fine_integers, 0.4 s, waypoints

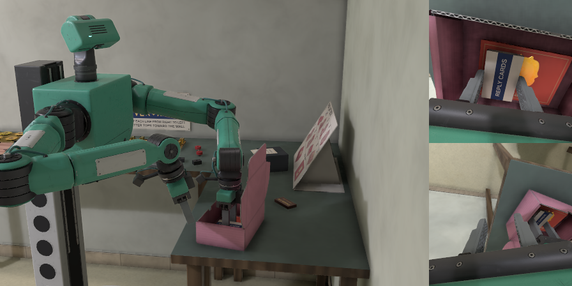R 490 -317 146, 24 21 -95, -45 89 8, 44. L 571 -144 41, 0 -1 -100, 14 99 -1, 53. Base. Camera 843 -1488 714, -22 93 -29, 97 23 -1
49010,-31734,14590,-6472,27780,2180,4390,57150,-14390,4131,2156,31325,-226,5256,0,0,0

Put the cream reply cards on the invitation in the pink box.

48992,-31719,14607,-6473,27776,2184,4390,57088,-14362,3016,2167,31341,-214,6556,-19,-19,-1
